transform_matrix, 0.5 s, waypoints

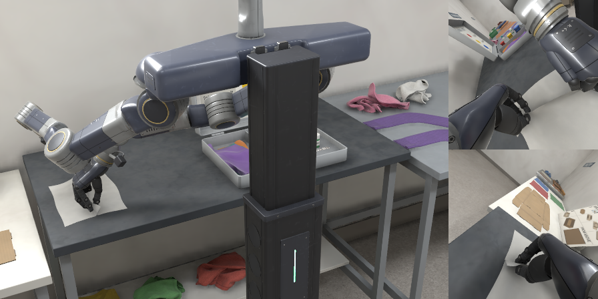R 353 372 17, 0 1 -100, 5 100 1, 0, tips 15 35 126, 24 49 125, 8 50 127, -9 41 57, -22 41 52. L 514 359 51, 0 -1 -100, 6 100 -1, 0, tips 17 -40 123, 23 -52 124, 3 -46 124, -10 -43 56, -22 -42 51. Base. Camera -1145 629 924, 81 -38 -45, -44 -90 -3
right matrix: -0.999 0.051 0.000 0.353 0.051 0.999 0.005 0.372 0.000 0.005 -1.000 0.017; gripper: 0.000; thumb: 0.015 0.035 0.126; index: 0.024 0.049 0.125; middle: 0.008 0.050 0.127; ring: -0.009 0.041 0.057; little: -0.022 0.041 0.052
left matrix: -0.998 0.063 -0.003 0.514 0.063 0.998 -0.008 0.359 0.003 -0.009 -1.000 0.051; gripper: 0.000; thumb: 0.017 -0.040 0.123; index: 0.023 -0.052 0.124; middle: 0.003 -0.046 0.124; ring: -0.010 -0.043 0.056; little: -0.022 -0.042 0.051
base: 0.000 0.000 0.000

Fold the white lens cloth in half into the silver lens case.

right matrix: -0.999 0.047 -0.001 0.354 0.047 0.999 0.004 0.371 0.001 0.004 -1.000 0.031; thumb: 0.017 0.060 0.117; index: 0.021 0.039 0.121; middle: 0.005 0.038 0.121; ring: -0.010 0.042 0.057; little: -0.021 0.042 0.051
left matrix: -0.998 0.063 -0.003 0.514 0.063 0.998 -0.008 0.359 0.003 -0.009 -1.000 0.056; thumb: 0.017 -0.053 0.117; index: 0.022 -0.048 0.122; middle: 0.005 -0.039 0.120; ring: -0.011 -0.043 0.055; little: -0.021 -0.041 0.051
